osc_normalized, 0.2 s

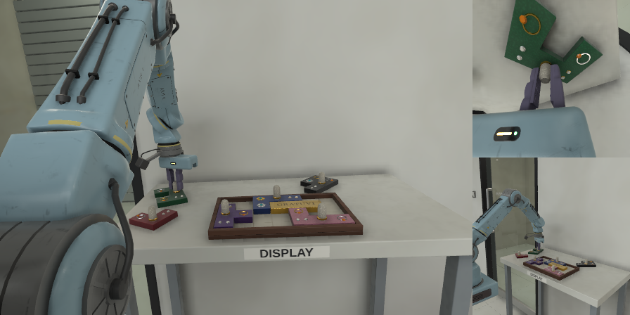R 625 51 36, 0 0 -100, 38 92 0, 16. Camera -127 -174 284, 97 5 -23, 4 -100 -6

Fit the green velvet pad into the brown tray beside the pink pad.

[-0.002, -0.002, 0.044, 0.000, 0.000, 0.000, 0.70]
